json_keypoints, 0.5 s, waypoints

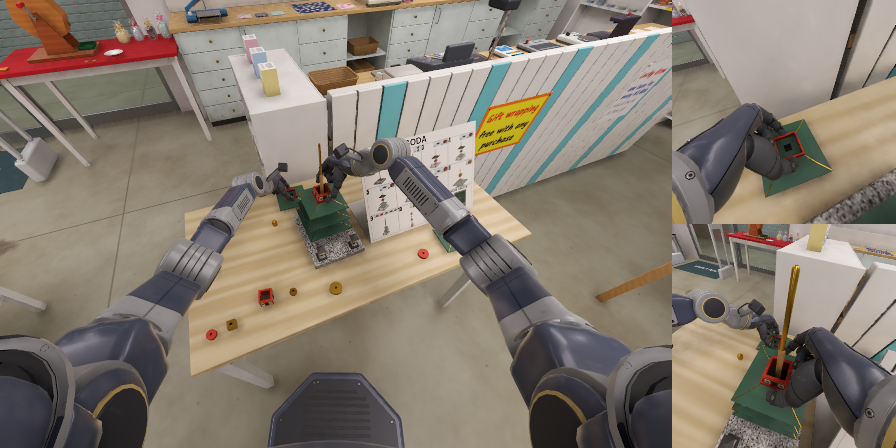R 624 44 186, -17 47 -87, 91 40 4, 45, tips 15 6 124, 15 87 126, 6 44 74, -10 41 64, -22 40 58. L 758 182 32, 16 -47 -87, -95 -33 0, 23, tips 15 -20 124, 15 -72 125, 6 -44 67, -10 -40 60, -21 -39 54. Base. Camera 110 1 679, 61 1 -79, 1 -100 0
{"right": {"points": [644.1, -11.9, 289.6, 594.4, 31.1, 184.2, 653.7, 57.4, 186.9], "thumb": [15.2, 5.6, 124.3], "index": [14.7, 87.3, 125.6], "middle": [6.1, 43.6, 73.8], "ring": [-9.7, 41.0, 64.3], "little": [-21.6, 39.6, 58.3]}, "left": {"points": [738.1, 238.6, 136.5, 737.3, 175.3, 32.2, 778.3, 189.5, 32.4], "thumb": [15.5, -19.6, 124.2], "index": [15.2, -72.4, 125.4], "middle": [6.4, -43.7, 67.5], "ring": [-9.7, -39.9, 60.1], "little": [-20.6, -39.3, 54.4]}, "base": [0.0, 0.0, 0.000]}

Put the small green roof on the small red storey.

{"right": {"points": [620.7, -84.0, 321.8, 571.0, -40.9, 216.4, 630.2, -14.7, 219.1], "thumb": [15.2, 5.7, 124.3], "index": [15.4, 87.6, 125.6], "middle": [6.2, 43.6, 73.8], "ring": [-9.7, 40.0, 65.9], "little": [-20.7, 38.7, 59.8]}, "left": {"points": [725.7, 227.8, 207.5, 731.8, 166.8, 103.3, 759.4, 176.3, 103.4], "thumb": [15.5, -26.5, 123.2], "index": [16.1, -64.4, 124.4], "middle": [6.4, -44.7, 64.1], "ring": [-10.5, -42.5, 57.8], "little": [-20.9, -40.3, 51.6]}, "base": [0.3, -0.2, 0.000]}
